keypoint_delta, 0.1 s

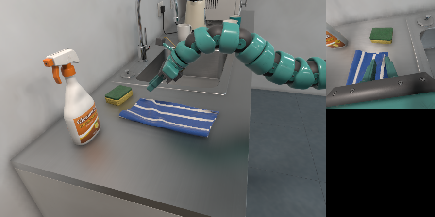R -59 368 717, -70 71 12, 17 1 98, 26. Camera 1350, -3 55 84, 100 5 0

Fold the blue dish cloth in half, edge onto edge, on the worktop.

R540486479505505505508505504
